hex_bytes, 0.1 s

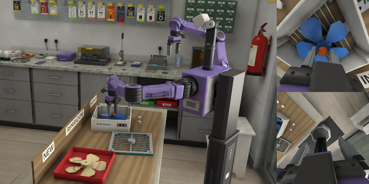R 268 337 2001, 0 100 0, 66 0 75, 94. L -134 695 1691, 0 100 0, -74 0 -67, 42. Base. Camera 787, 1 31 95, 100 -5 0

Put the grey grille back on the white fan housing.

8008008008008008000008708277A27FE8056558D9800800800
